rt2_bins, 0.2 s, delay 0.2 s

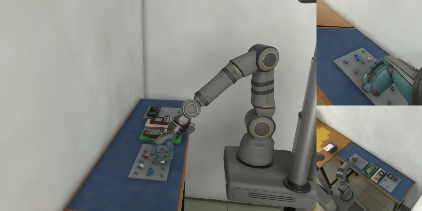R 414 204 16, -6 27 -96, 98 19 -1, 4, tips 14 26 91, 15 48 92, 5 36 57. Base. Camera 277 1026 538, 17 -92 -35, -98 -18 0

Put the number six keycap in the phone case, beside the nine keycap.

0 130 88 136 127 134 187 254 128 128 128 128 128 128 128 128 128 128 128 128
